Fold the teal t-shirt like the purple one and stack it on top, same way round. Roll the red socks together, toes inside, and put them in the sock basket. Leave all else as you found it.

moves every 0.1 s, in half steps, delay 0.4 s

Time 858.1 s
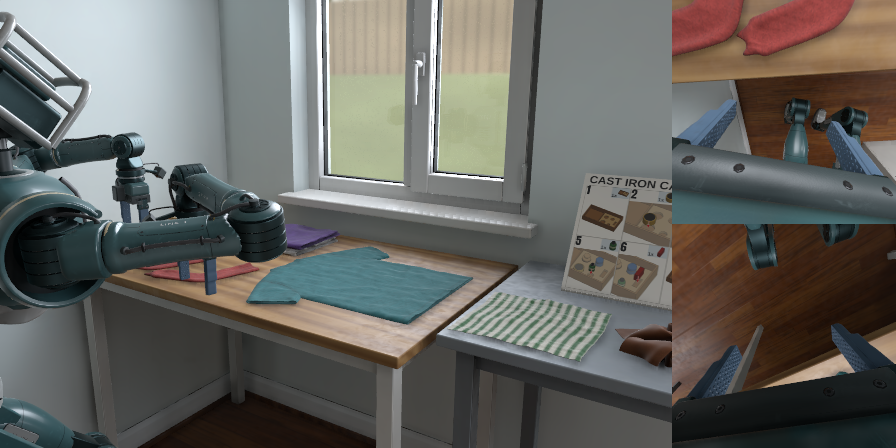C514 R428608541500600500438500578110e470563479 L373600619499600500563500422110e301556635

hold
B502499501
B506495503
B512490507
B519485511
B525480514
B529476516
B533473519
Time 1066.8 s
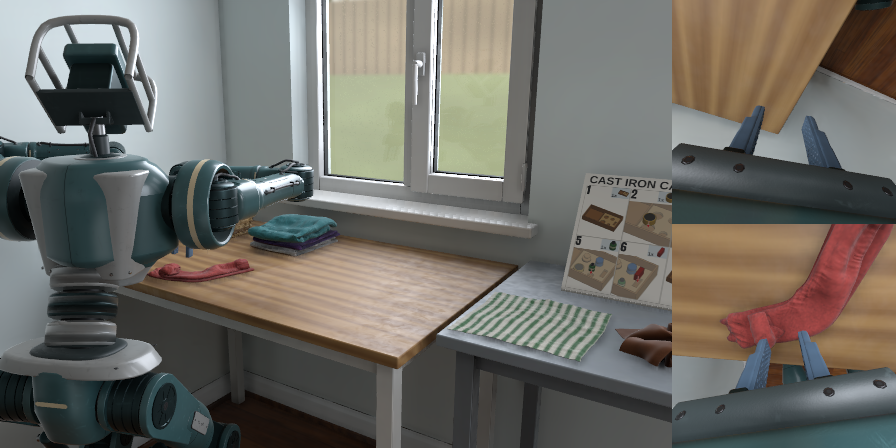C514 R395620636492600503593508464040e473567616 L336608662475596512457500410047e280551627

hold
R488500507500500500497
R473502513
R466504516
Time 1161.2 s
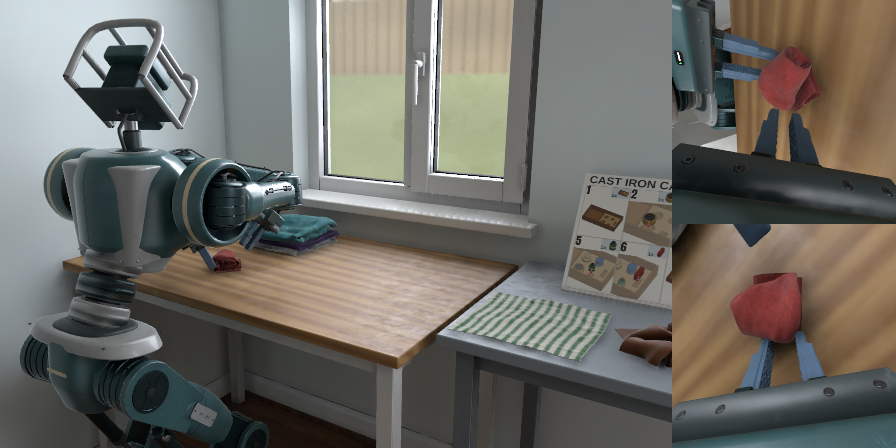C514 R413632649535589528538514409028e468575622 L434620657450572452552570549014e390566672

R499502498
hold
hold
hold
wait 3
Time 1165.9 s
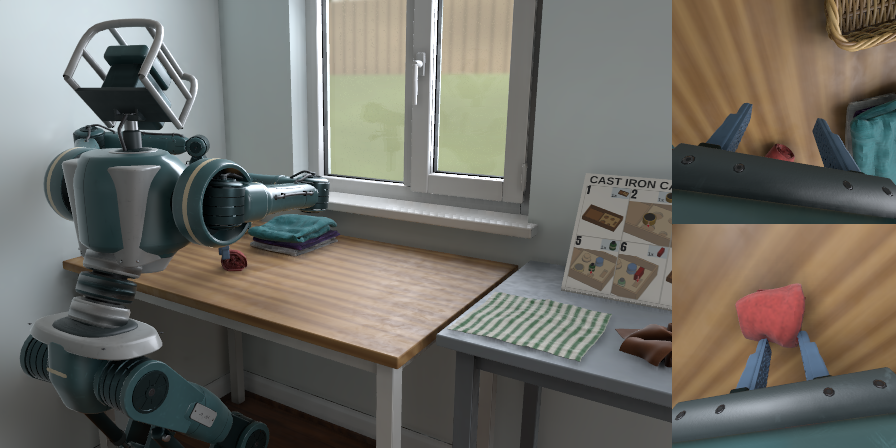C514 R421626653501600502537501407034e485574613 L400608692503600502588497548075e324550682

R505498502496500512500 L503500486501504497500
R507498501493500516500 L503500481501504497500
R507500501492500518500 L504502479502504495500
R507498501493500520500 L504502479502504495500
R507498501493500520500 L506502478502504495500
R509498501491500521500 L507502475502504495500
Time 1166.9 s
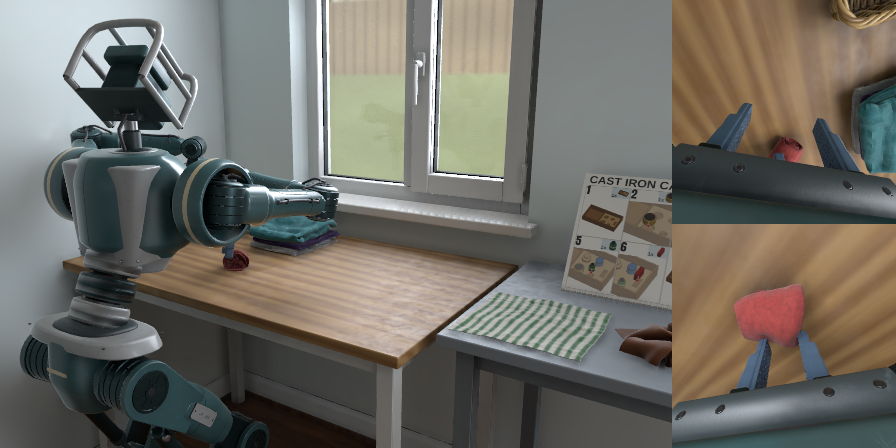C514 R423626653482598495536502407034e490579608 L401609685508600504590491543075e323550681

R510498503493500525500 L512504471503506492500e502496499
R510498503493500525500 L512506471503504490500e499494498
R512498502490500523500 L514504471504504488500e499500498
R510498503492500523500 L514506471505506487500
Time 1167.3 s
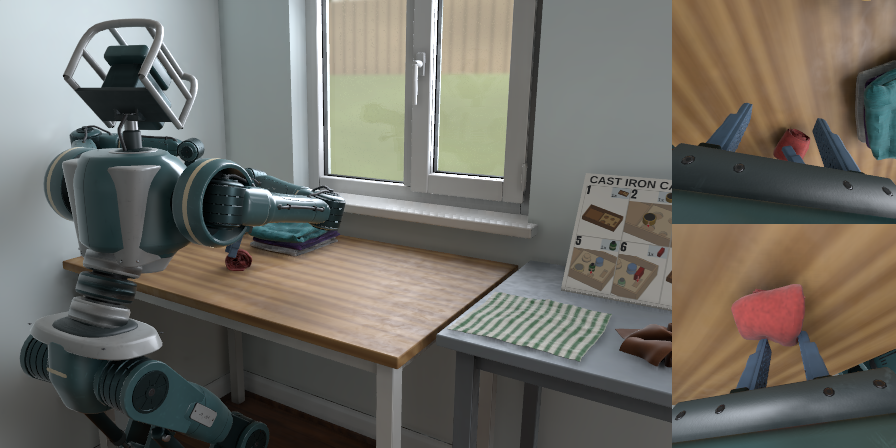C514 R425625654462592488536502407034e494585603 L404609679514599505591485539075e322550681

R510498503494500522500 L516508470505506485500
R509498501493500520500 L516508472503506486500
R507498501492500518500 L516510472503506486500
R507500501494500518500 L516512472504504488500
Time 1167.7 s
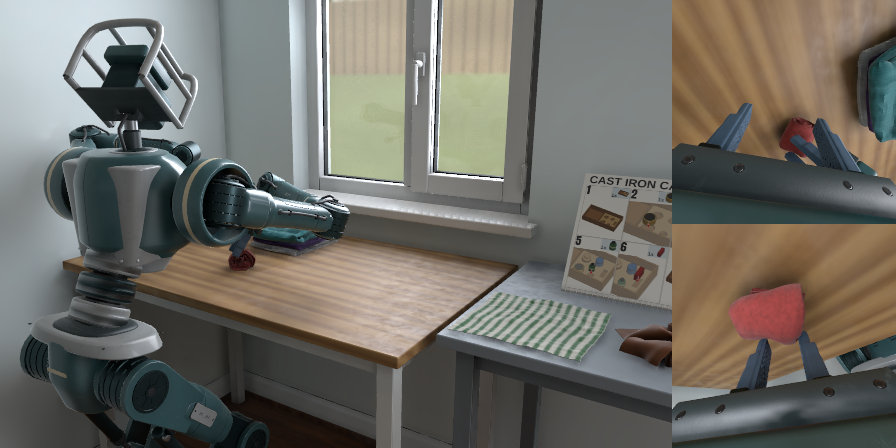C514 R427624654448584483536503407034e496588601 L406610673520598508591478536075e322550681

R507500501495500515500 L516510472504504488500
R504500500497500508500 L517512473504506488500
L516512476504504488500
L516512476504504488500
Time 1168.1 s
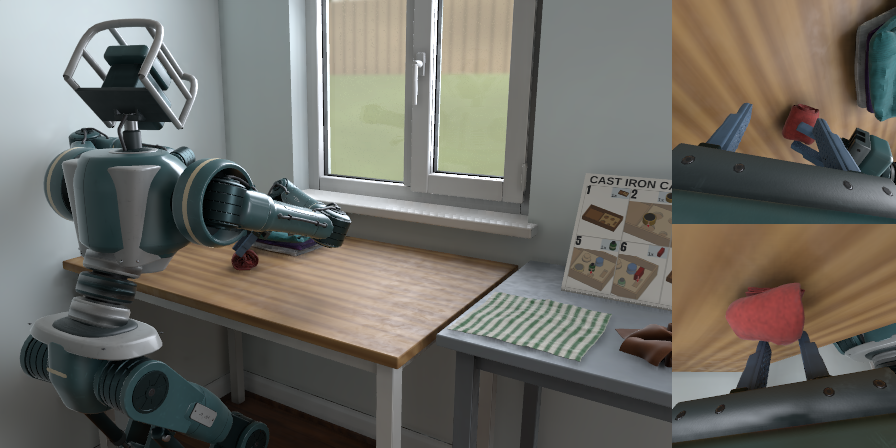C514 R429624655435573479535503406034e496592599 L410612667531595510589467531075e321552681

L516512476504504488500
L515512479504504490500
L514512481503504490500
L513510484503504490500e508506503
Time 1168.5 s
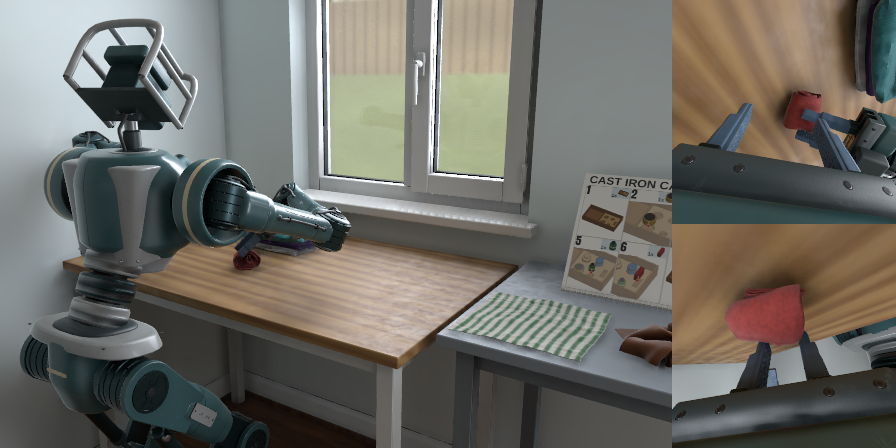C514 R430624655430568477535504406034e496594598 L414615660541590512586457526075e324555682

L511508485501504493500
L507504491
L503502497501500497500
L500500500
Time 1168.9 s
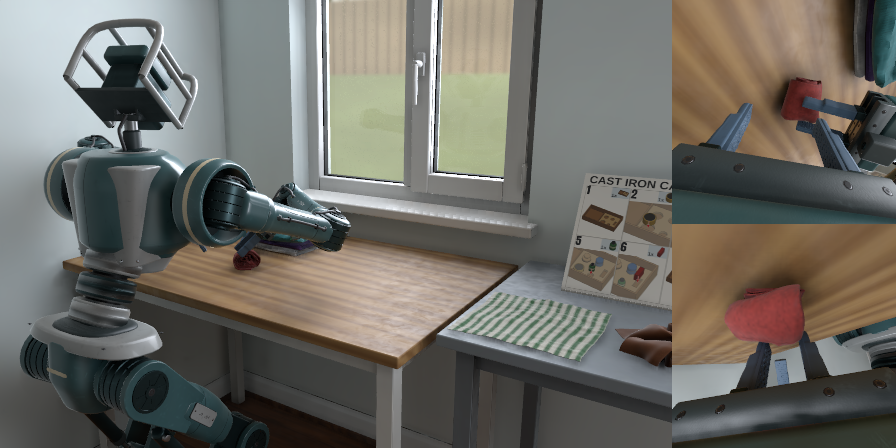C514 R430624655430568477535504406034e496594598 L417617656548587513584450523075e325557683

hold
hold
R500500500500500500508 L504502498
L508504499500498496500
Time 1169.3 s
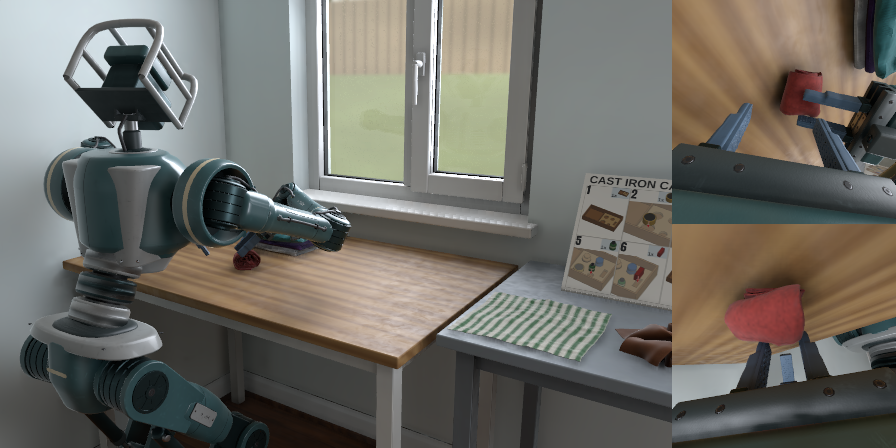C514 R430624655430568477535504406034e496594598 L419618654552585513582447521075e327558684

L510504498501498493500
L510506498501498493500
L514508498501496493500
L515508500501496493500
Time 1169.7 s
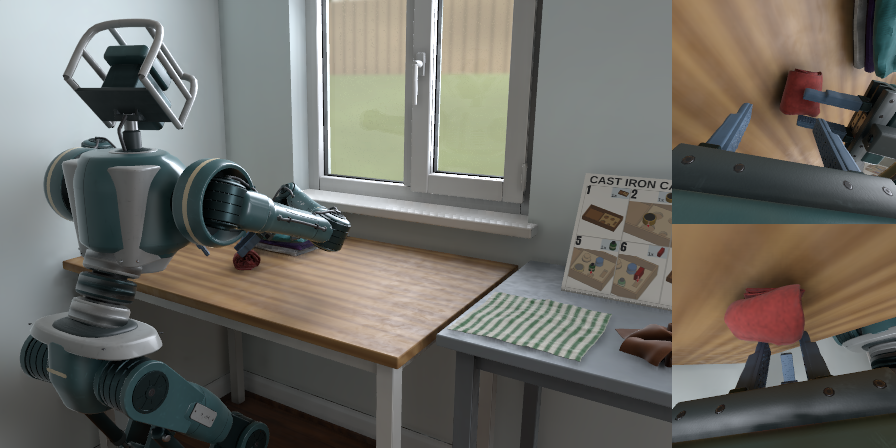C514 R430624655430568477535504406040e496594598 L419619654552584513582446521075e327558684

L515508500501498493500
L517510499503498492500
L518512501503498492500
L517514504501500493500
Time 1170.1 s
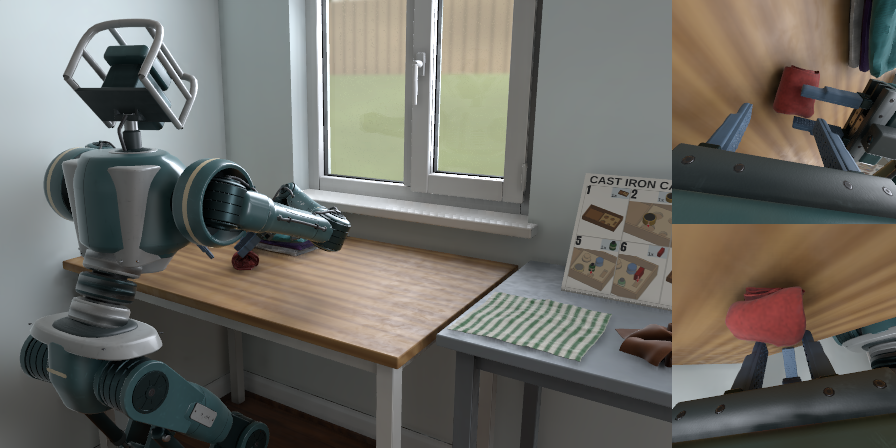C514 R430624655431568477535504406042e496594598 L422620653556581515578442522075e329561684

L518514506502500495500
L519514505500500496500
L518514506500500496500e504528500
L516514507502500495500e502534499
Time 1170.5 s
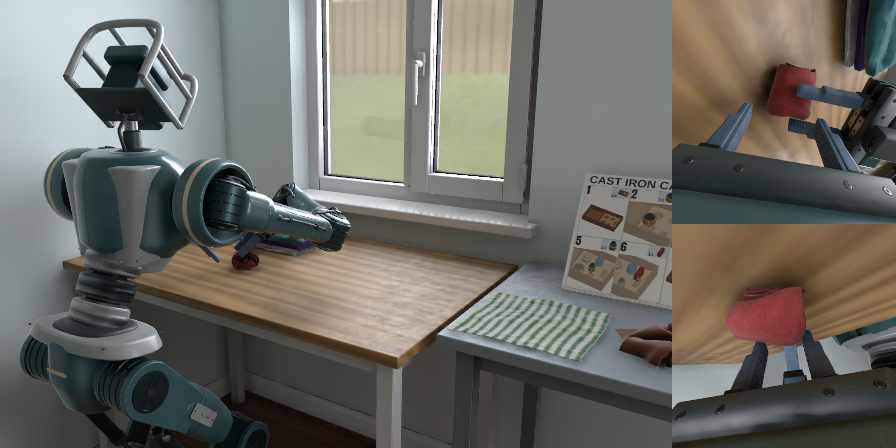C514 R430624655430568477535504406042e496594598 L426623654561578518574437522075e332565685

L516510507502500495500e502528499
L513508505500500496500e501524497
L508506503
hold
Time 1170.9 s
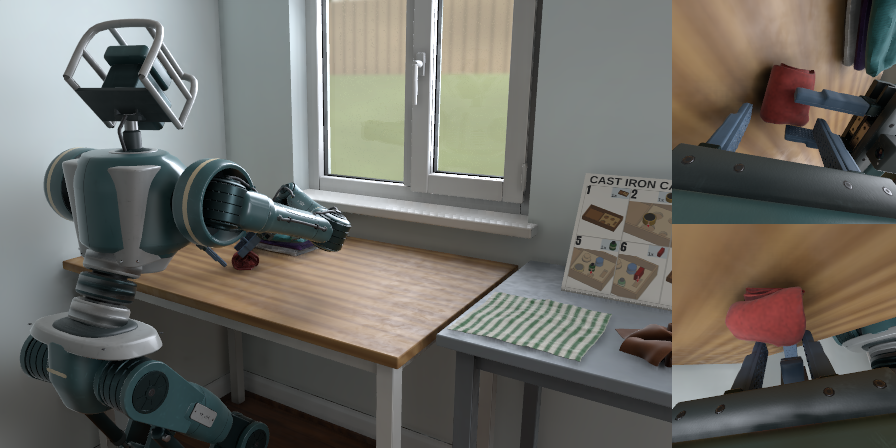C514 R430624655431568477535504406042e496594598 L430626655563575518572434521075e334570685

hold
hold
R503496501
R508490503
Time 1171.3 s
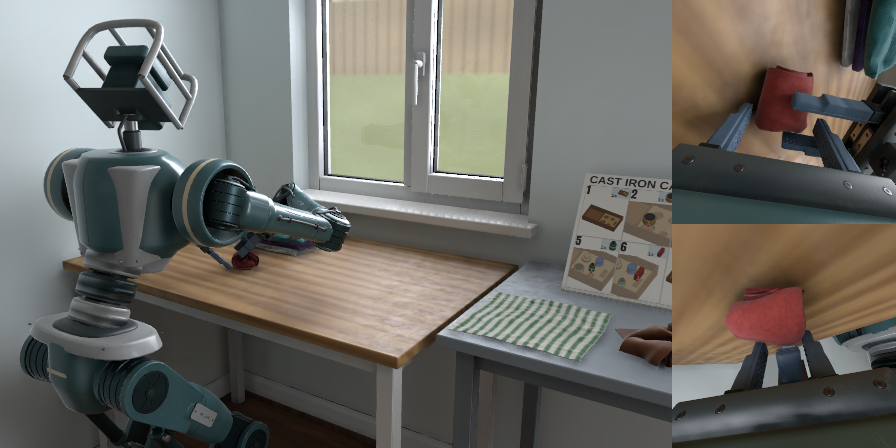C514 R430624655431568477535504406042e496594598 L432628656565573519570432521075e334575685

R510488504
R510488504
R512486504
R514484503
R515484505
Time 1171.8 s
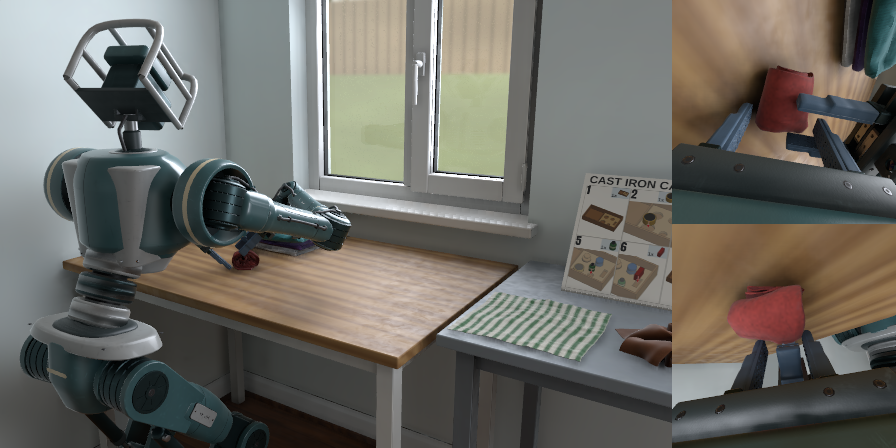C514 R431622655431568477535504406042e496593598 L432628656565573519570432521075e334575685

R516482507
R519480509
R522478511
R522476511
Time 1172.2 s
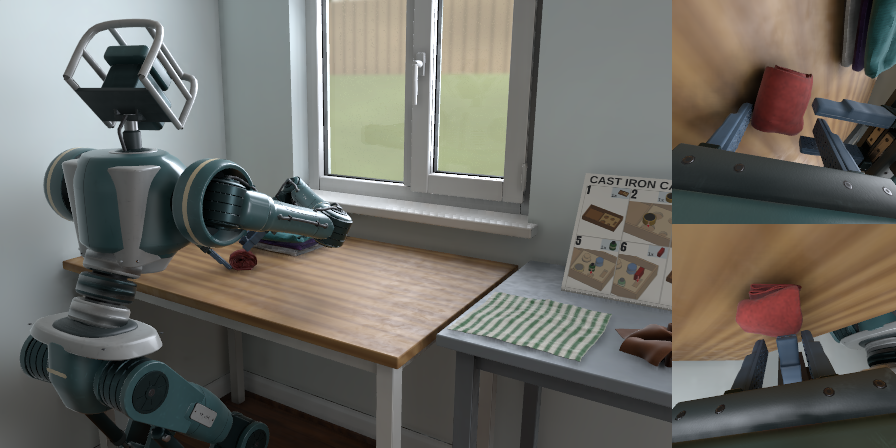C514 R434619656430568477535504406042e497591598 L432628656565573519570432521075e334575685

R523476508
R523482499506500500500
R525488492513502501500
R534492482518504501500
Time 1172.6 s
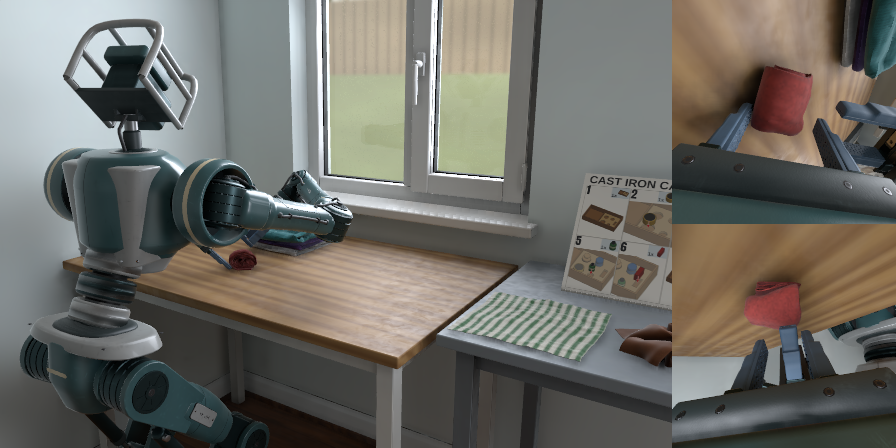C514 R438615658430568477535504406042e497589599 L432628656565573519570432521075e334575685

R543494474522504502500
R552496468525502503500
R557496464525502503500
R559496460524504501500
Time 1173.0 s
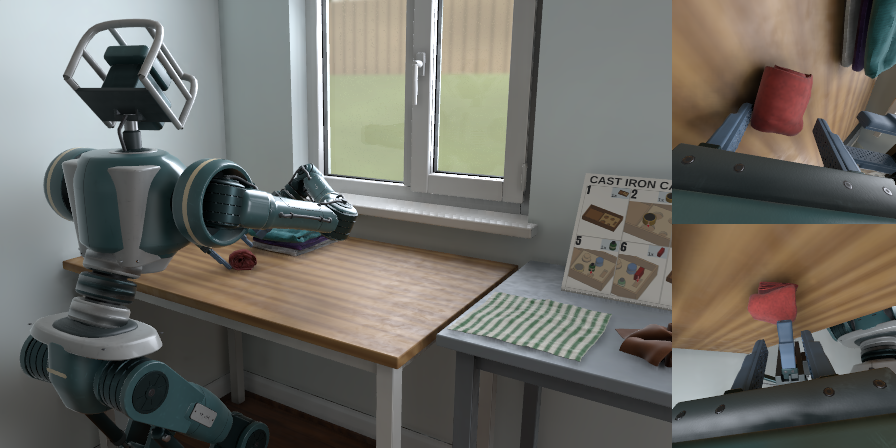C514 R444611658430569482534510406042e500587597 L432628656565573519570432521075e334575685

R561498460524504501500
R559500460525502498500
R556500462526502494500
R556500462524504490500
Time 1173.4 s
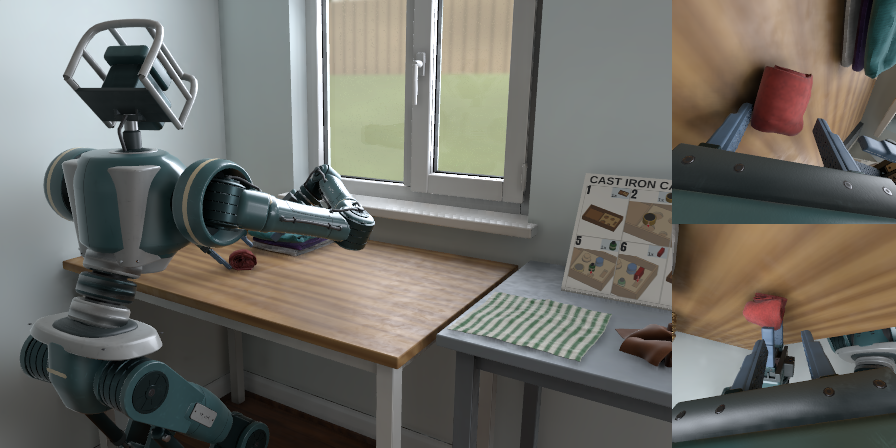C514 R457610649429570500531530410042e511589578 L432628656565573519570432521075e334575685

R556502462526504489500
R553502461526502489500
R551502462523502488500
R549502462521504489500
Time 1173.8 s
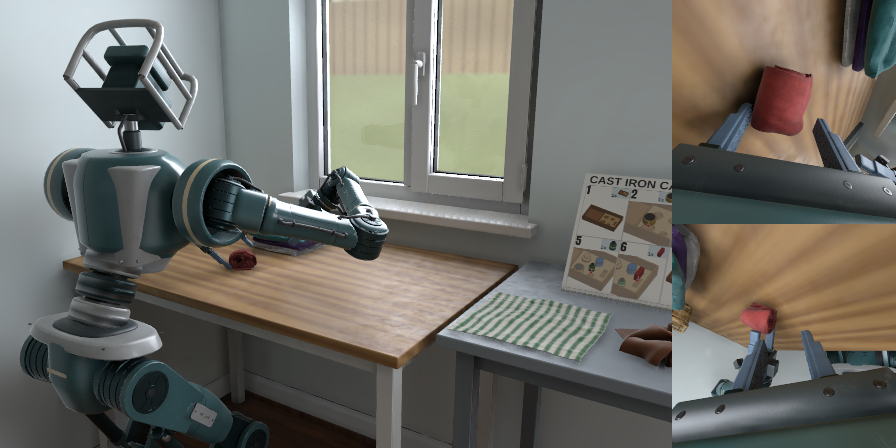C514 R470610640432572515530546417042e516588559 L432628656565573519570432521075e334575685

R549502462521504489500
R547502461520502492500
R542502465519502492500
R541502468518502491500
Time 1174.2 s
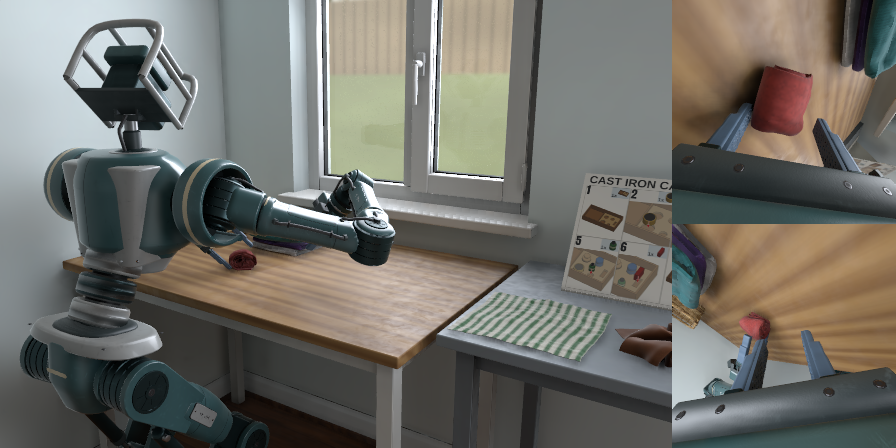C514 R481610632439573531533558426042e518585541 L432628656565573519570432521075e334575685

R535502470516502491500
R521502483
R507500495
L500500500
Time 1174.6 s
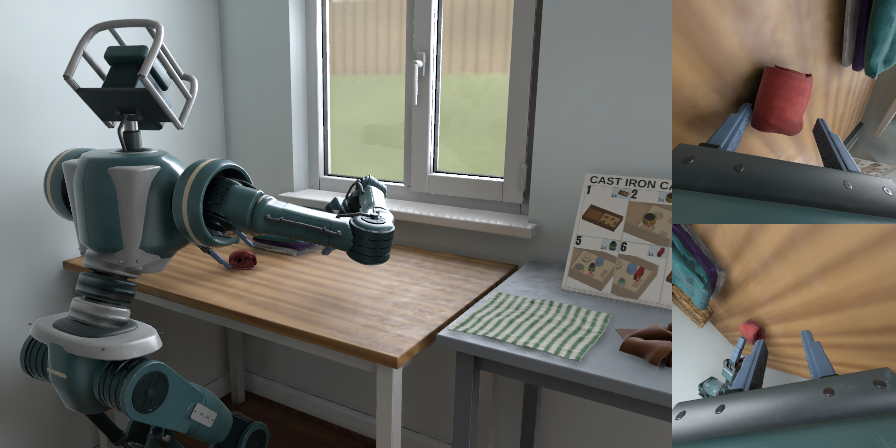C514 R490611625444572542535566433042e516580529 L432628656565573519570432521075e334575685

hold
hold
L501502502500502504500
L501504502497502510500
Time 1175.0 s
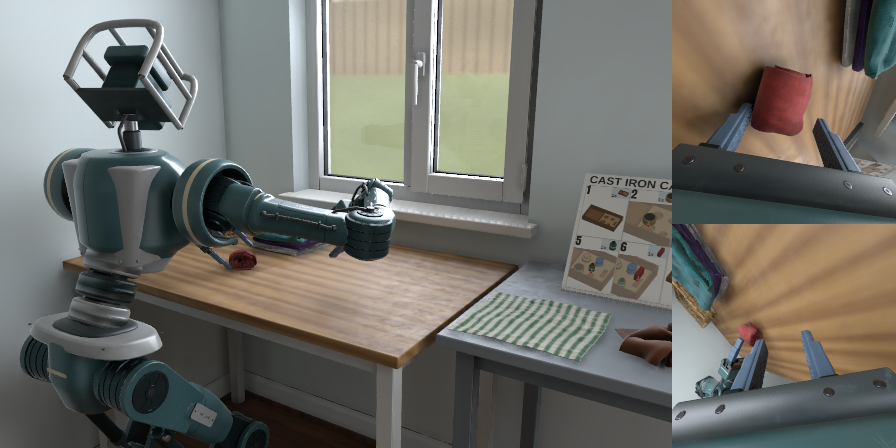C514 R494611621446571546537568437042e515576522 L432628656565573519570432521075e334575685

L501504502497502514500
L502504504497504514500
L503506503498504516500
L503506503496504517500
L502506504496504517500
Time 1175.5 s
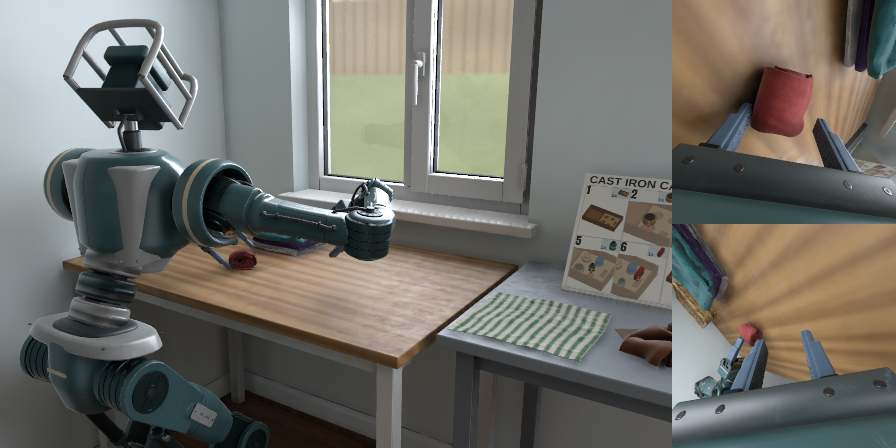C514 R494611621446571546536568437042e515576522 L432628656563576517573435521075e335573685

L501506502495504515500
L501504502496504512500
L501502502498504512491
L498506501497502510500
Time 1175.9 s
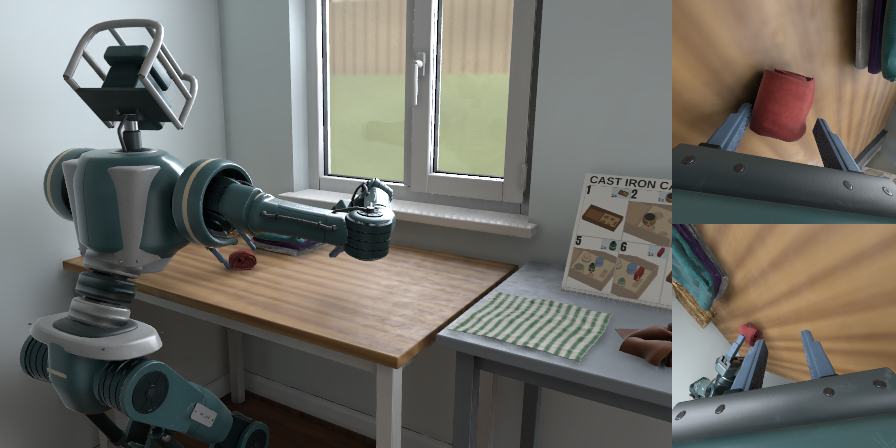C514 R494611621446571546536568437042e515576522 L433629657553583514581445520075e340570686

L497508499497500510486
L497508499499500507500
L500506500500500504490
L497506499
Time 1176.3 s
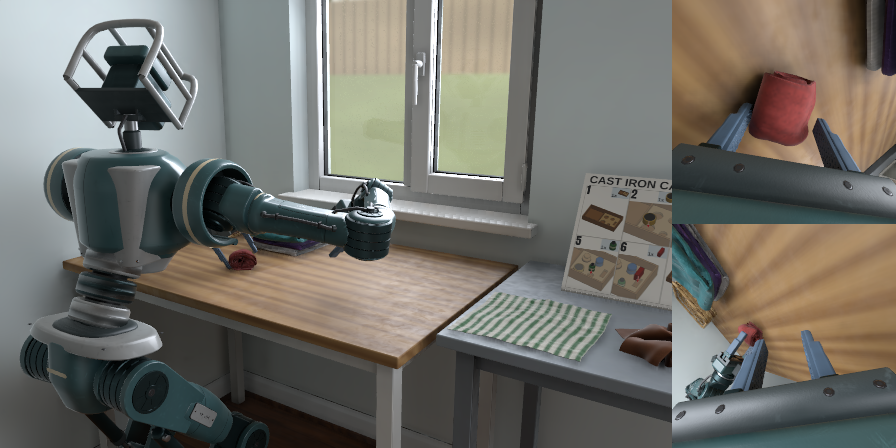C514 R494611622446571546536568437042e515576522 L433630657545589510587454519070e343567686

L497504499500500500490
L497504499500500500500e501496502
L497504499500500500491
L498504501
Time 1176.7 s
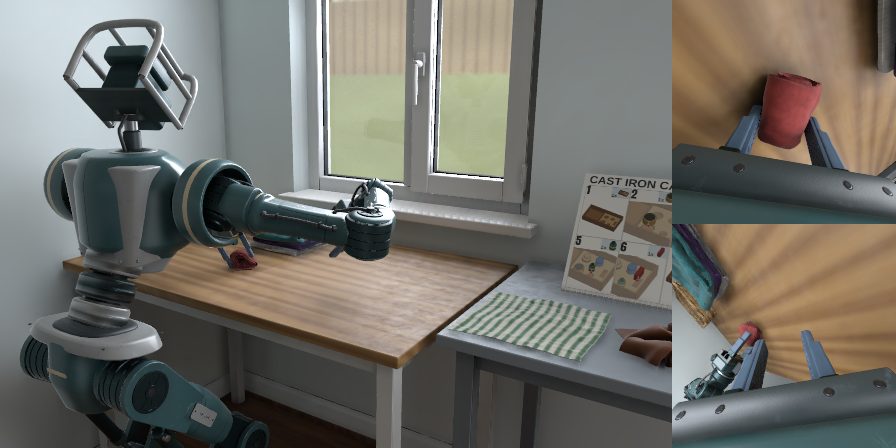C514 R494611621446571546536568437042e515576522 L432632657540591509589459519048e346567686

L498504501500500500494
L498504501
L497504499
hold
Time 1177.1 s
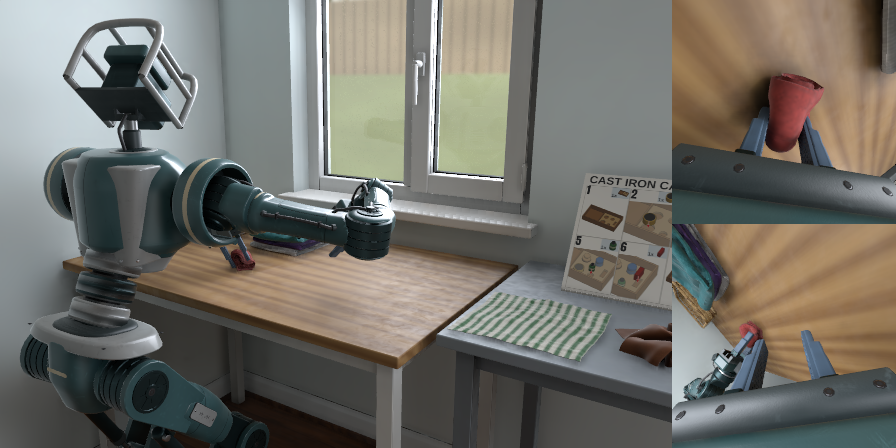C514 R494611621446571546536568437042e515576522 L432632657540591509589459519029e346566686

hold
hold
hold
hold
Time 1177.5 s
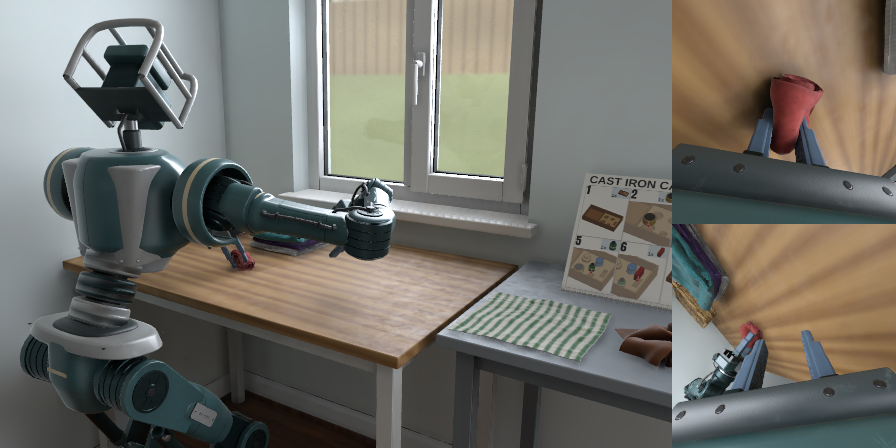C514 R494611621446571546536568437042e515576522 L431633657540591509589459519024e345567686

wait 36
L500498500498500501495
L500494500499500503500
L500490500
L500488500
L498488501499502503500
L499486503
L499484503
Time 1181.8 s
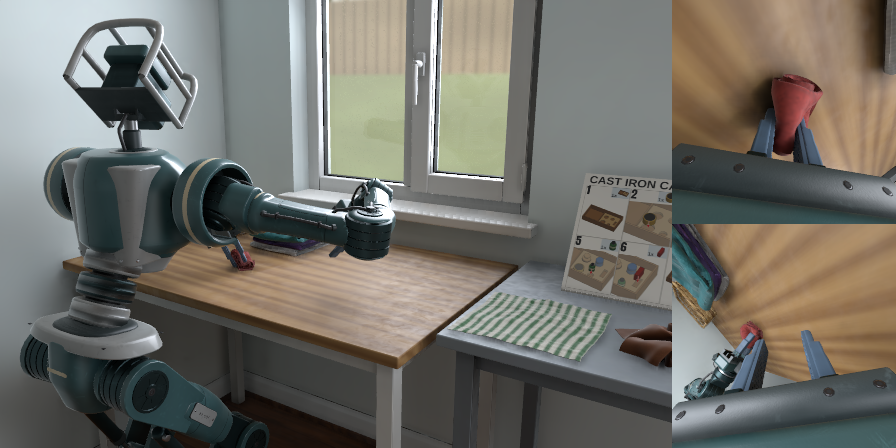C514 R494611622446571546536568437042e515576522 L431633657539592509589460520020e345566686

L498484501
L498482501499500503500
L499480503499502503500
L498478505500504504500
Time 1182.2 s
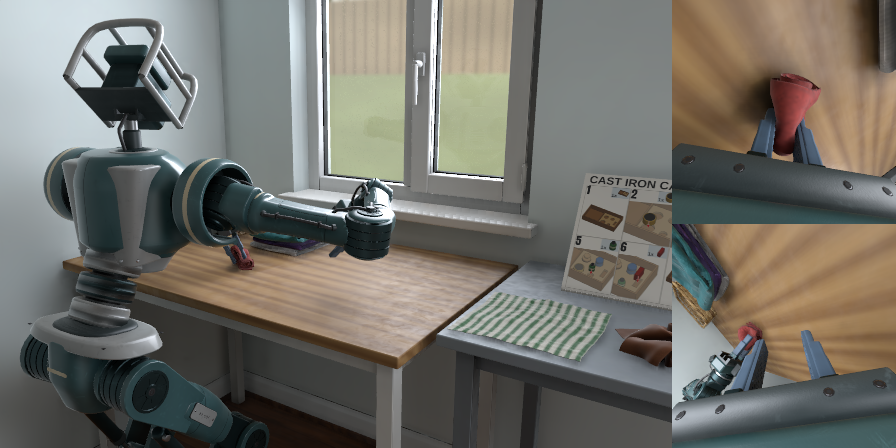C514 R494611622446571546536568437042e515576522 L431630657538592508590461519019e345565686

L492476507500506506500
L488472513499508507500e490476497
L486468523499510507500e483474496
L481466534499512509500
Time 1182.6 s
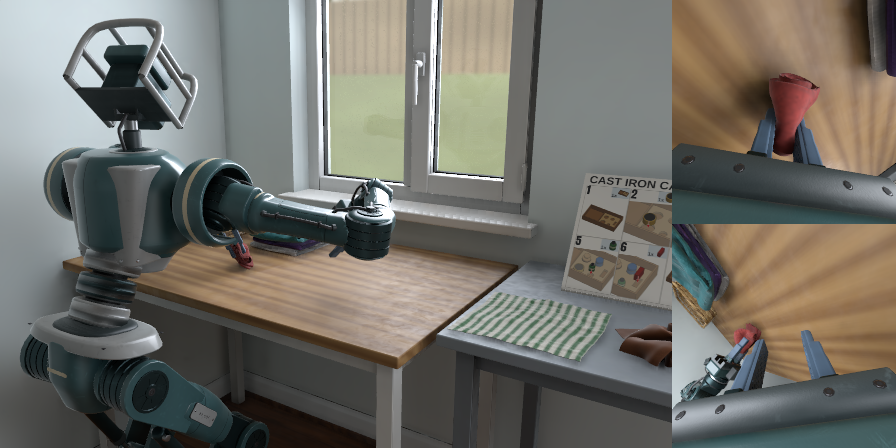C514 R494611621446571546536568437042e515576522 L431626657537593507591462519019e344562686

L477466538499512509500
L474464543499510509500
L473468546499510509500
L474474547499512509500
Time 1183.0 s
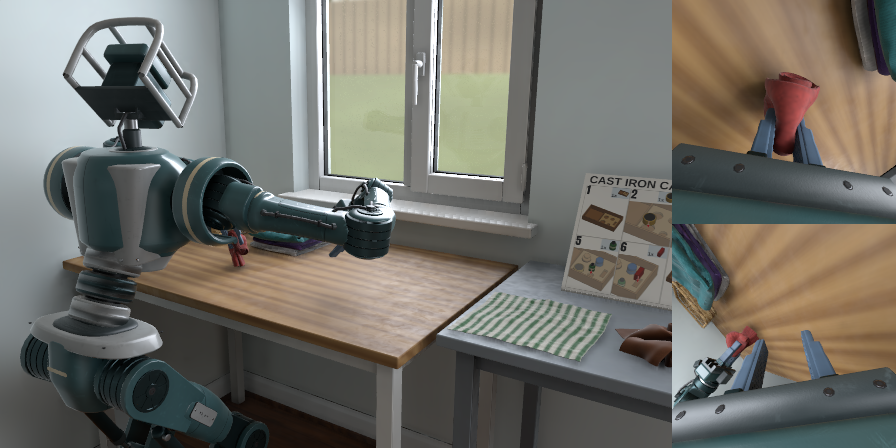C514 R494611621446571546536568437042e515575522 L428620661533594505593467513019e342557686

L475478549501514508500
L474478554502516510500
L474480558503516512500
L472482563503516512500
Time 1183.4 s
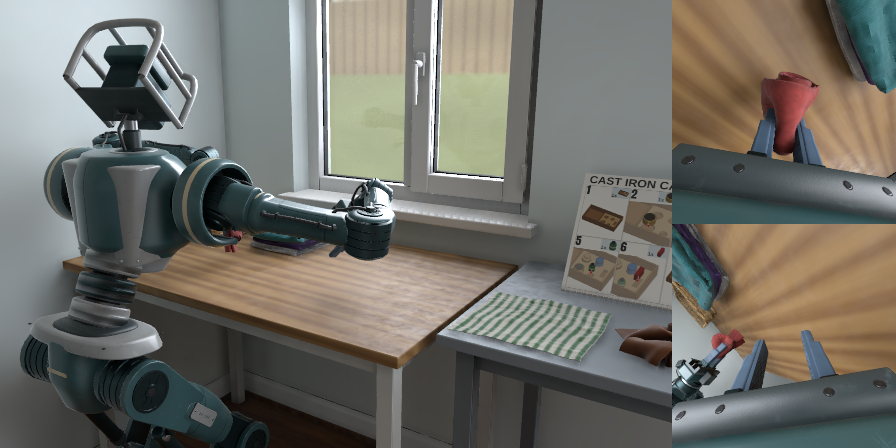C514 R494611621446571546536568437042e515576522 L423612670526596501596474506019e335555685

L471484566502516510500e492490497
L470486569502518510500
L471488570503518512500
L474490569503516512500
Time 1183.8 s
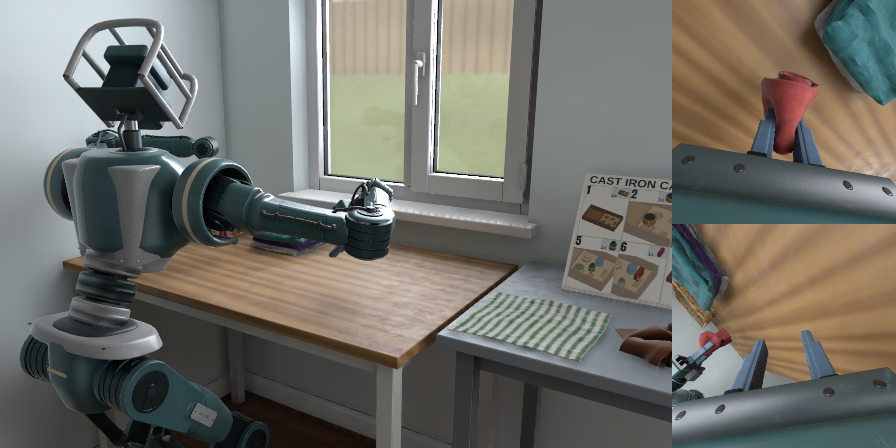C514 R494611621446571546536568437042e515576522 L417607682519598499598481494019e332554684

L475492564502516510500
L476496562504516509500
L477498559504516509500
L477500555503516507500
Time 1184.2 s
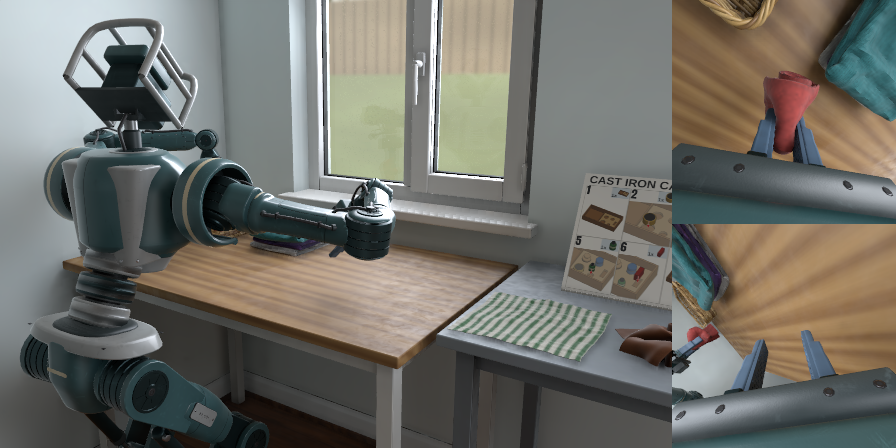C514 R494611621446571546536568437042e515576522 L410604697511599498598489481019e331552684

L478500552502514506500
L482502551504512505500
L483504548505512507500e513492499
L482504546504512505500
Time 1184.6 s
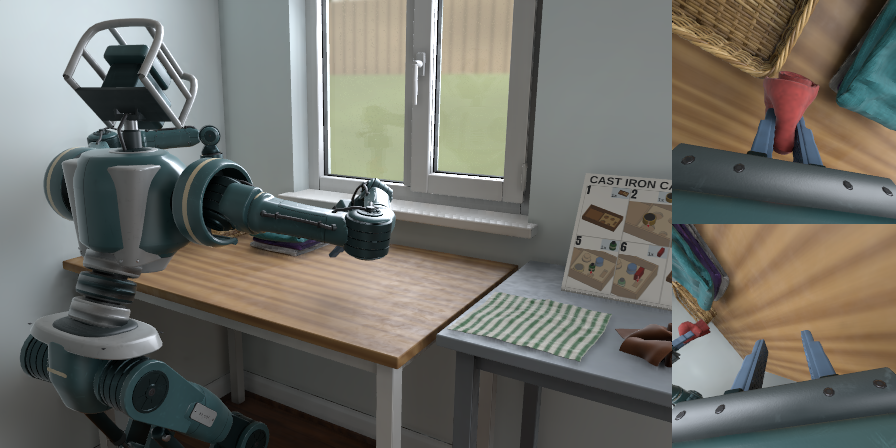C514 R494611621446571546536568437042e515576522 L405603711503600499595497469019e334553684

L484502545504512505500
L485506543502512506500
L487506538502512506500
L487506536503510503500
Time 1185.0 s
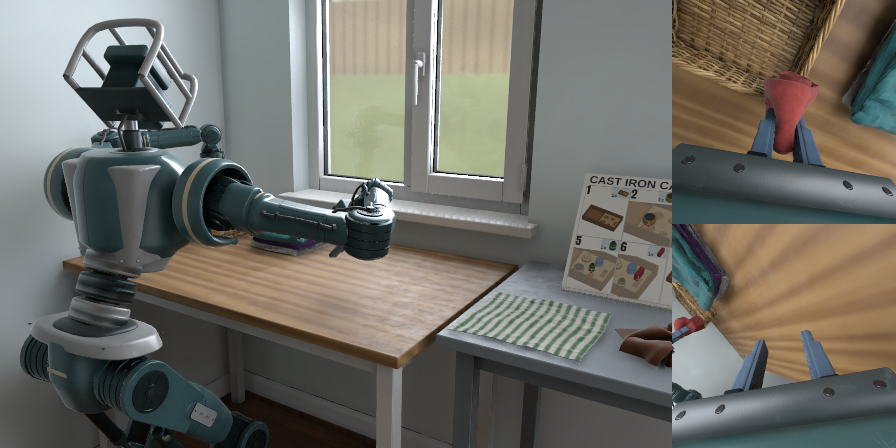C514 R494611622446571546536568437042e515576522 L400603723498600501591502458019e337552685

L487508536503510503500
L490508534503510503500
L491508532502510504500
L490508528502508504500
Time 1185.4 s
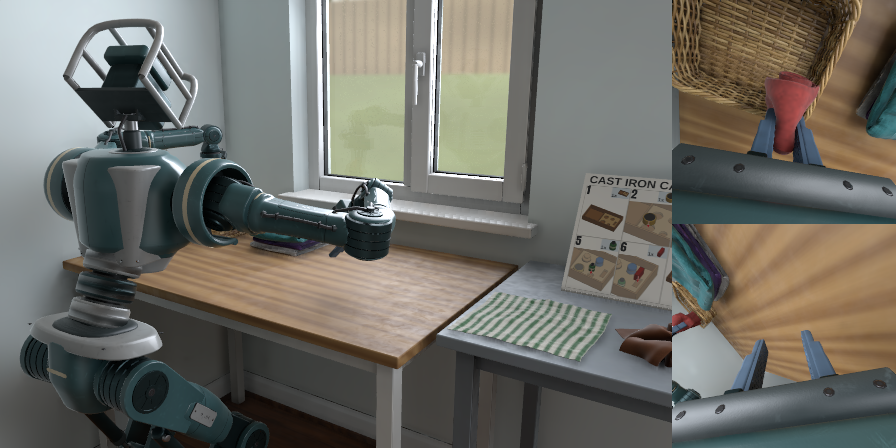C514 R494611622446571546536568437042e515576522 L397604731495600502587506451019e340553685

L490508523503508503500
L493504514
L498502505
hold
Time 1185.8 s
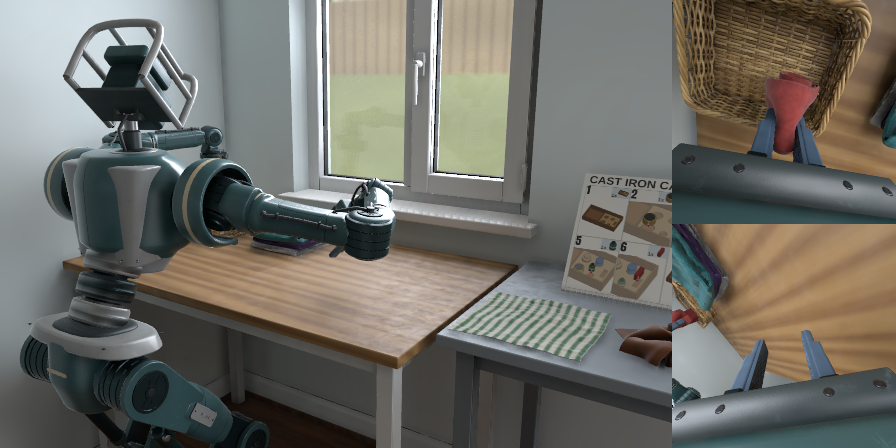C514 R494611621446571546536568437042e515576522 L394606739493600504583508445019e343554685

hold
hold
hold
hold
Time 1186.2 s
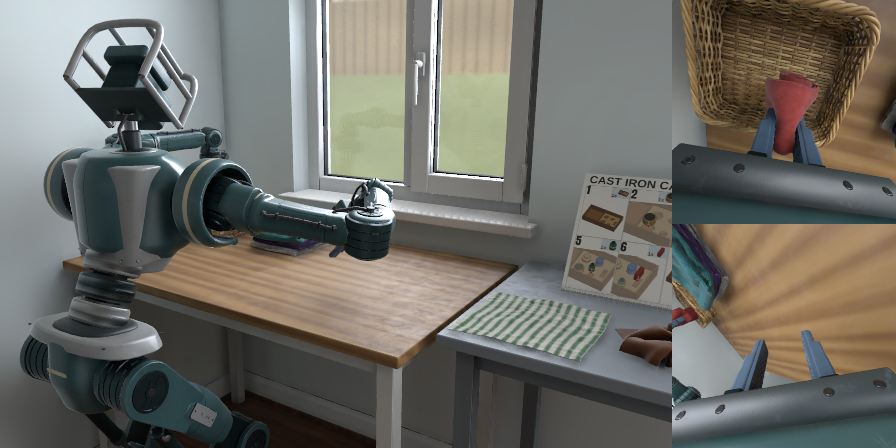C514 R494611621446571546536568437042e515576522 L393607742492599506581510442019e345555685

L498504501
L497510503497500499500
L495514504
L495514504499500498500
L493514505498500496500
L493516505498500496500
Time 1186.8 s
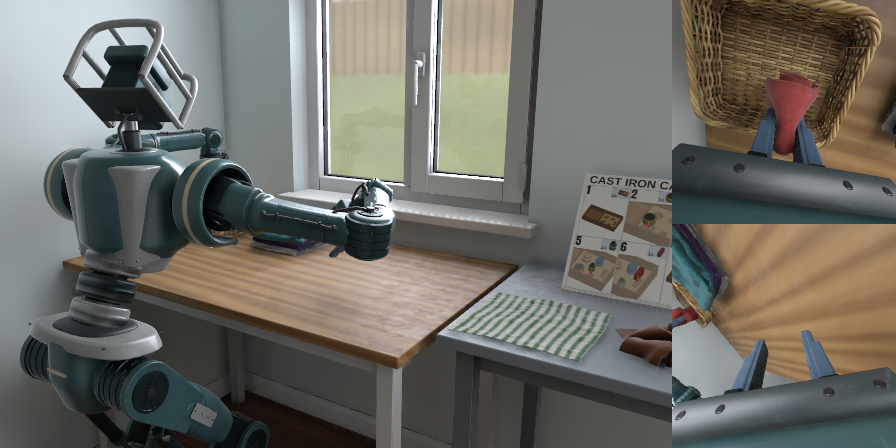C514 R494611621446571546536568437042e515576522 L392608742492600506581510442019e345555686

L492516506498500496500
L492514506498500496500
L490516508497500497500
L490518508
